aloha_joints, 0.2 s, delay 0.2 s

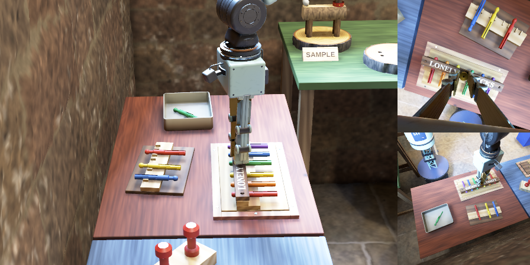R joints -22 54 82 0 44 -170, 874 340 80, 0 0 -100, 21 -98 0, 26. Torso joints 151. Camera 957 1704 837, 1 -89 -46, -100 0 -2
[-0.382, 0.939, 1.435, 0.003, 0.765, -2.970, 0.15, 0.151]

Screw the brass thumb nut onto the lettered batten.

[-0.383, 0.940, 1.435, -0.001, 0.764, -2.359, 0.12, 0.150]
